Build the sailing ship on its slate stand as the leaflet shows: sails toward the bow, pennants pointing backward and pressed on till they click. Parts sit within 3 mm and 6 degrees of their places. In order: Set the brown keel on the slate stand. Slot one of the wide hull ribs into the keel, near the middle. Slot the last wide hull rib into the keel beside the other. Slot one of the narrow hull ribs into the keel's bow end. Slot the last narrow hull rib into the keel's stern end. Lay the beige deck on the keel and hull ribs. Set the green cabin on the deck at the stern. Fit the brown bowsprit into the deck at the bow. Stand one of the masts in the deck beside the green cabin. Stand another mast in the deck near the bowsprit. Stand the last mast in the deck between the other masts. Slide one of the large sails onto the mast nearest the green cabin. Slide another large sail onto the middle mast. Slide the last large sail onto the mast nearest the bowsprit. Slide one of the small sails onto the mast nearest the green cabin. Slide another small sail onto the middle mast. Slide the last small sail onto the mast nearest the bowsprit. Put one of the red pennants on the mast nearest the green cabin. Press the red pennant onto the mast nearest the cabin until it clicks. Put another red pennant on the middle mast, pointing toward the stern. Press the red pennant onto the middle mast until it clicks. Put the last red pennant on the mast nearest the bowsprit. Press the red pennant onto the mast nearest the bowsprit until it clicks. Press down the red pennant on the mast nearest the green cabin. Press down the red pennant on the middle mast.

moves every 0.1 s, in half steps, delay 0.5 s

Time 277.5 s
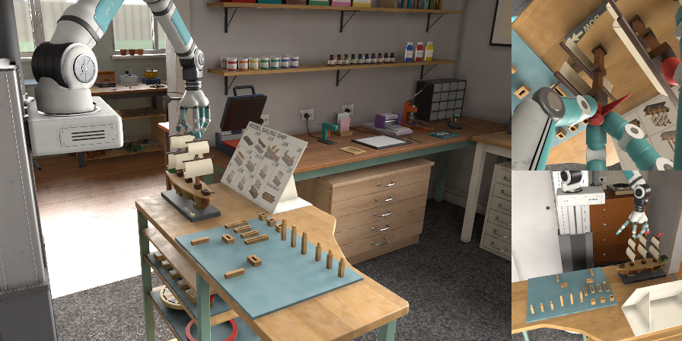C518 R449594654504600494587499549008t500487646i594470644m507510646r493509646l400467640e415463588

hold
Rt500509495m496494495r505494495l501500500
Rt500503499m499498499r502498499l501500500
Rt500499500m500501500r499500500l499500500
R498500496r499500500l499500500
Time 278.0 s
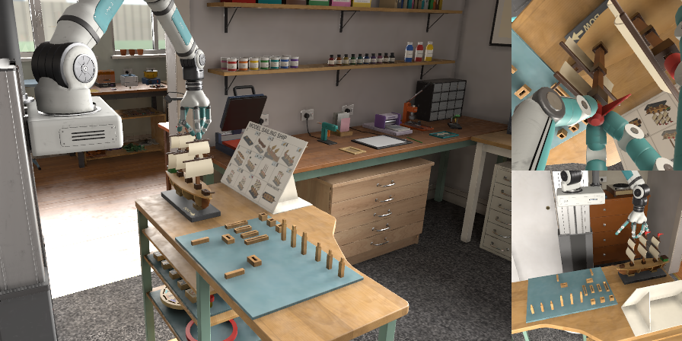C518 R450594654504600495587499548008t500487646i594470644m507510646r493509646l400467640e415463588

Rt500499500m500501500r499501500
Rt500499500m501501500
Rt500497500m502502500r499503500
Rm502502500r499503500
Ri503499498m502503500r498503500l497499498
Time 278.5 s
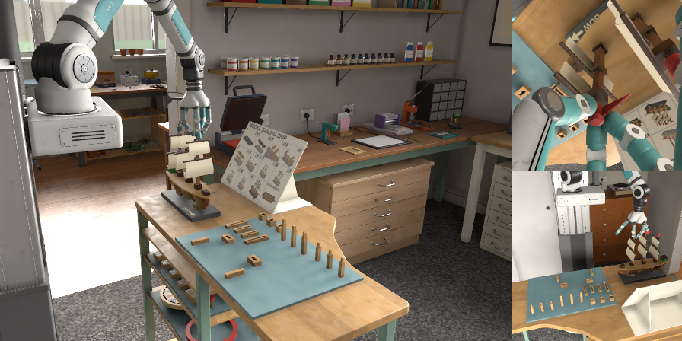C518 R450594654504600495587499548011t500486646i594470644m507511646r492510647l400467640e415463588

Ri510497493m502502500l495498496
R500496498i511496492
R500484498i512496492m501501500l491497492
R498468498i511497492r500501500l491497492
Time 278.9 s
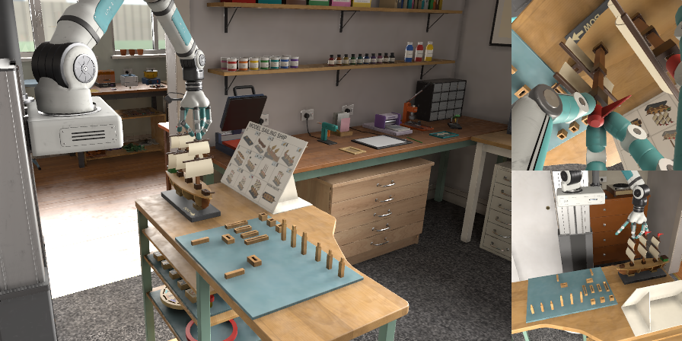C518 R450594653504600495587499548015t500483646i594470644m508512646r491512647l400468640e415463588

R496440498i508498493
R491420507500502500500
R472422542502510502500i503499497l494498495
R450442578504518502500l494498495
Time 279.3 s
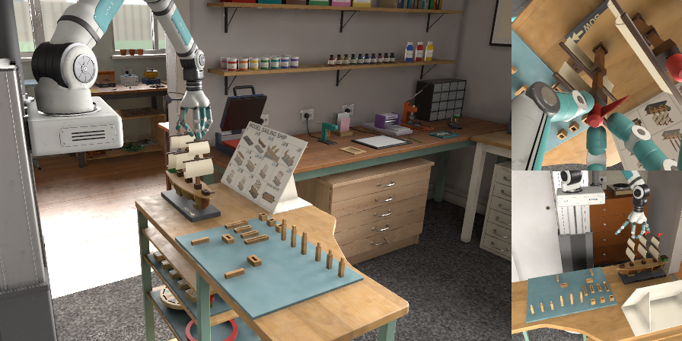C518 R450594654504600495587499548019t500482646i603467637m510514646r489514647l398467638e415463588

R436470598504522502500i504498496
R434494604504522502500i503499497
R434518598506522505500
R442538587506520503500l499500499
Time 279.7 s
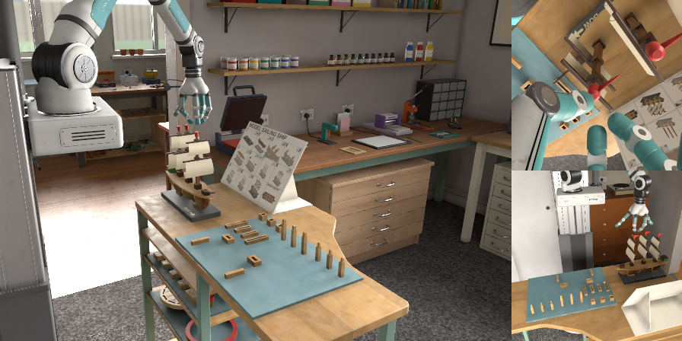C518 R448579657503600496589499546020t500482646i609465633m511515646r489515647l393465634e411458584

R463560555504512502500
R484570523504506500500
R496546502
R498514496502500500500
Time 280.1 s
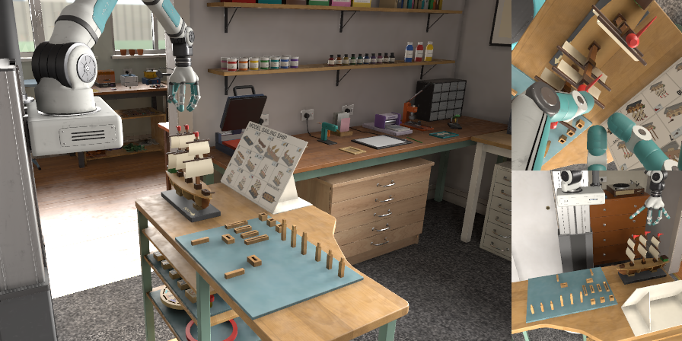C518 R434577679501600498595500531020t500482646i611464631m511515646r489515647l388463630e407466594

hold
hold
R501514494
R503528494
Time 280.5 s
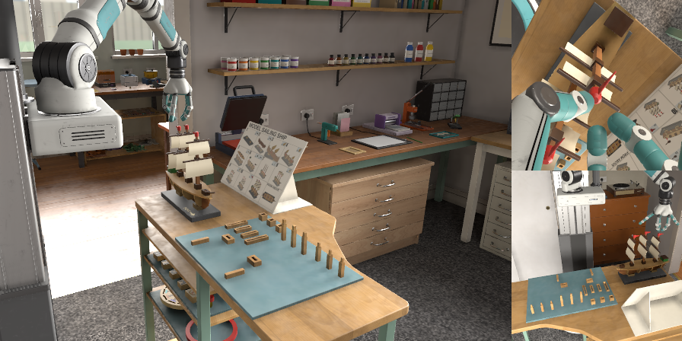C518 R429589688500600499597500525020t500482646i611464631m511515646r489515647l387463629e406474601

R503532494
R500528496
R498516496
R498504496
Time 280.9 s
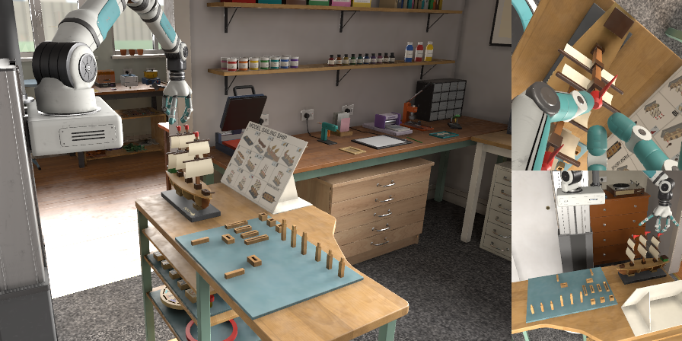C518 R429591687500600500597500525020t500482646i611464631m511515646r489515647l387463629e407475602

hold
hold
Rt500501500i502499498m499499500r501498500
Rt500504500m497496500r503496500
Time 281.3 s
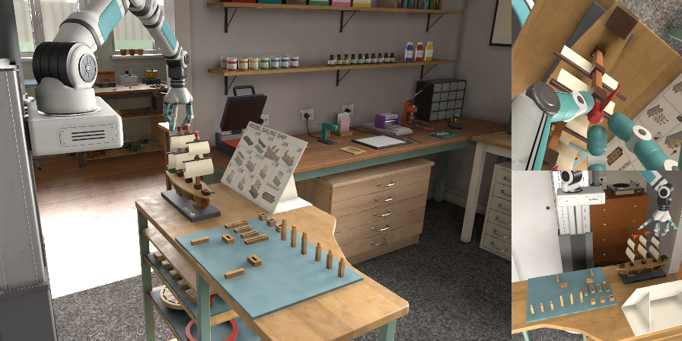C518 R429597687500600500597500525020t500482646i611464631m511515646r489515647l387463629e407478604

Rr503496500
Rt500504500m497496500r503496500
Rt500504501m497496500r503495500
Rt500499500m500499500r503495500
Rt500503498m498497498r502497498
Rt500508494i498501502m496494495r504495495l504501504
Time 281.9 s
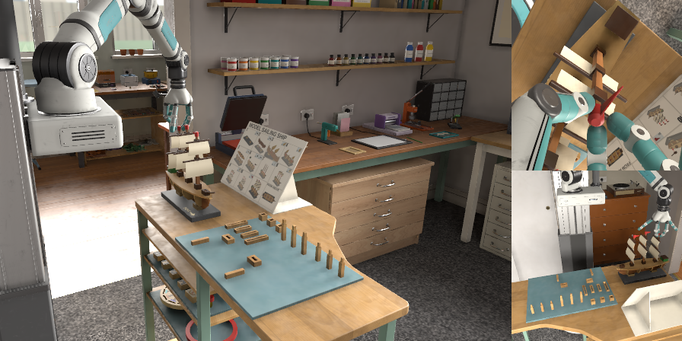C518 R429597687500600500597500525016t500484646i612464630m509513647r491513647l387463629e407478604

R498498498t500511494i494502505m495494495r504495495l506502505
R493492505494500497500i492503507l506502505
R489488511491502493500i492502506l506502505
R491492509t500508496i495501504r505494496l506502505
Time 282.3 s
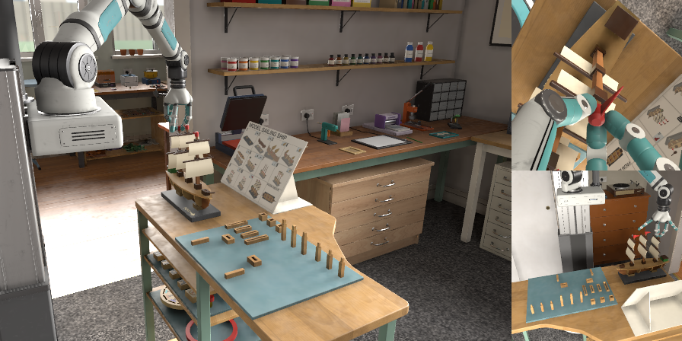C518 R429597687500600500597500525011t500485647i612464630m508511647r493510648l387463629e407478604

R496494502498500498500i498501502l506502505
Rt500509495m495493496l506502504
Rl505502504
Ri499500500r505493495l504501503
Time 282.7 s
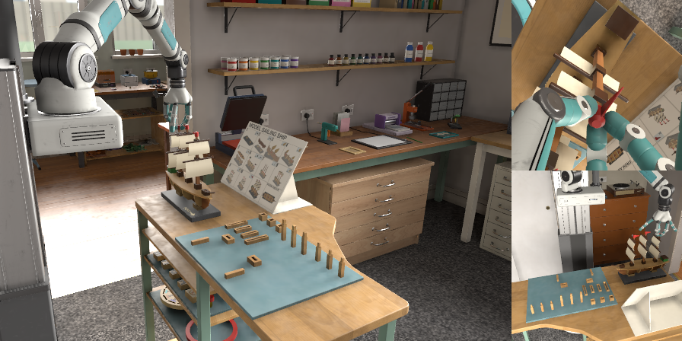C518 R429596688501600497597500525009t500487646i604466637m507510646r493510646l393465634e407479605

Rl504501502
R498500498t500510494i498500501l500500499
R498508496i495501503m494492495l499500499
R498510496i495502503r506493495l503501501
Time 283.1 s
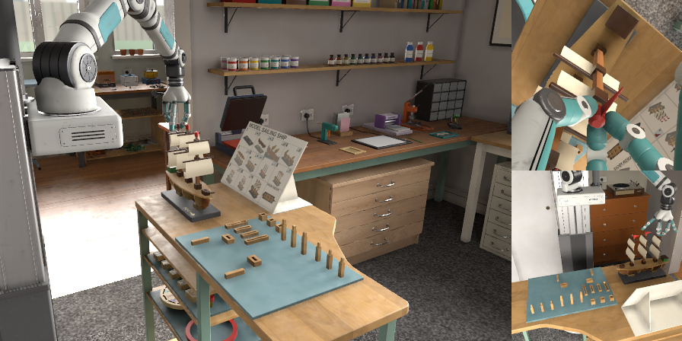C518 R428596689503600495597498524009t500487646i600468640m507510646r493510646l400467640e406481606

Rr506492495l506502503
R500498498t500511494
Ri498501501l505502503
Ri498501501r506492494l504501502
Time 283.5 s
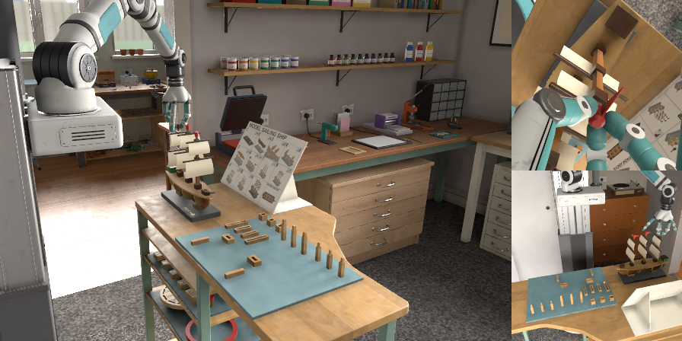C518 R428596689503600495597498524008t500487646i599468640m507510646r493509646l403468641e406481606

R498498496t500511493i498501501m494491494r507492494
R499498494500502500500i498501501
R501498490500506500500
hold
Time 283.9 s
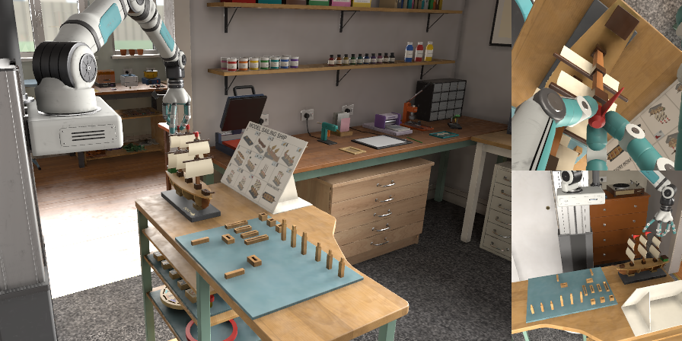C518 R428597689503600495597498524008t500488646i593470644m507510646r493509646l409470644e406482606

Ri498500501
hold
hold
Rt500506497m496495497r503495497
Rt500501500i501500500m500499500r500499500
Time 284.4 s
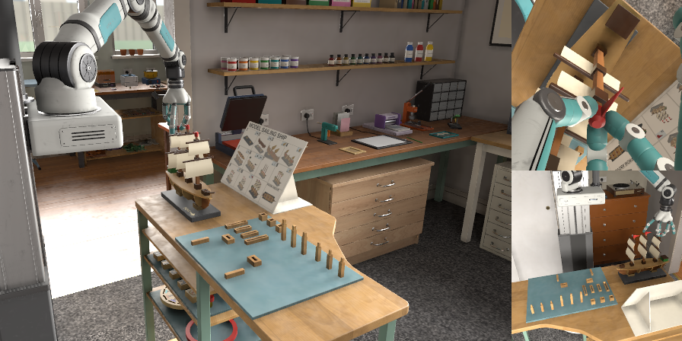C518 R428597688503600495597498522008t500488646i592471644m508510646r494509646l411471645e406481606

Rt500499500m500501500r500501500
Rm501501500r500501500
Rt500499499r500501499
Rm501501499r499501499
Rt500497500m502503500r498503500
Rt500497500
Rt500498500i505498497r498503500l494498497
Rt500499500i513496491r498502500l487496492
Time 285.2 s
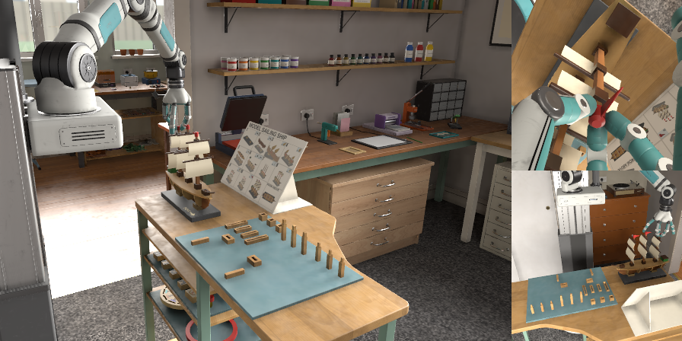C518 R428597688503600495598498522011t500486646i591471645m509511647r493511647l411471645e406481606

R498492496t500499501i514495490m500501500l484495491
R498480496i512496492m500501500l485495490
R498464496i511497492l489496491
R500450496i508498494l495498495
R507438485502496500500i505498496
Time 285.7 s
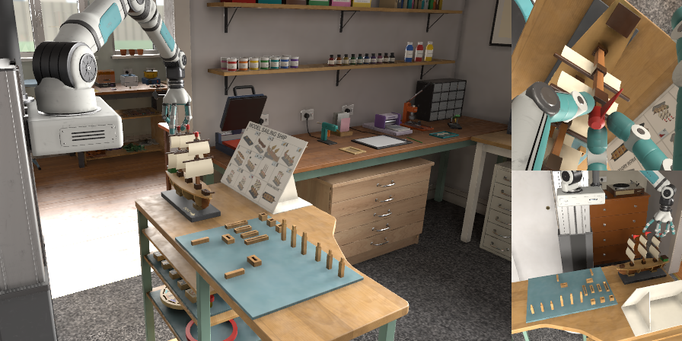C518 R428597688503600495598498522018t500483646i592470645m511513646r491513646l410471645e406481606

R520430458504488502500l497500498
R534434433506480503500l497499497
R544452414506476505500
R542486420504476504500i501500499l496499497
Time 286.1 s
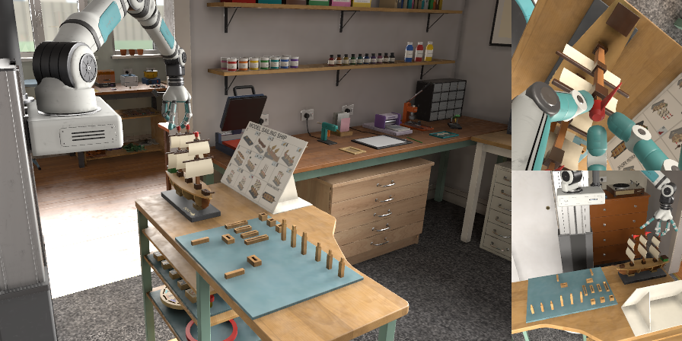C518 R428594688503600495598498522020t500482647i608465634m511514646r489515646l393465634e406479605

R529524445502484502500l497499497
R515540471500492502500l496499497
R503526488l496499497
R499504494500498500500l497499497
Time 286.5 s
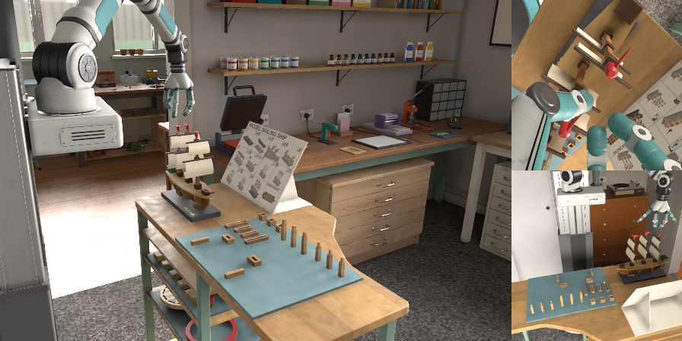C518 R432581681502600498595498530020t500482647i612463630m511515646r489515646l393465634e407467596

Rl496499496
Rl496499496
R502504498
R506518503
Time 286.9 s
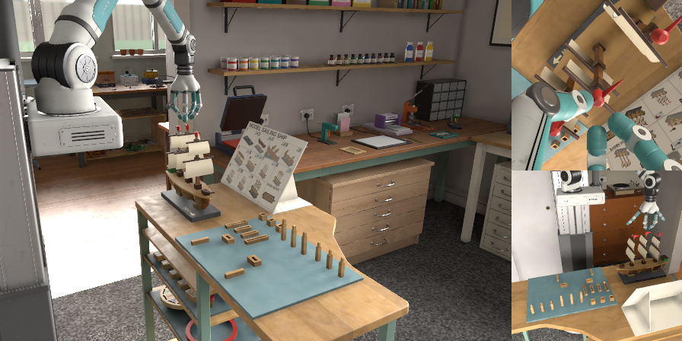C518 R439583669500600500591500541020t500482647i613463629m511515646r489515646l393465635e410462590

R506528503
R502532500
R500524498
R498512496
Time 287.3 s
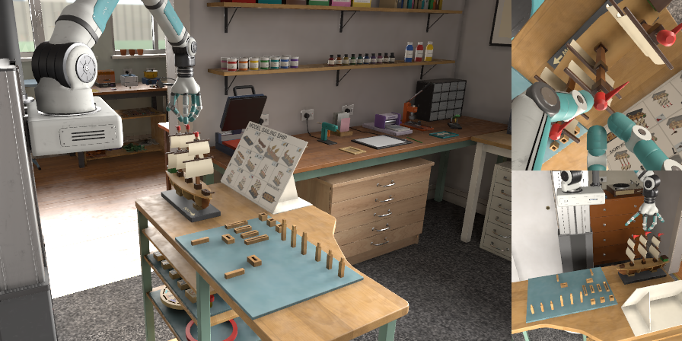C518 R439584668500600500591500542020t500482647i613463629m511515646r489515646l389464631e410462590

hold
hold
hold
Rt500503500m498498500r501498500
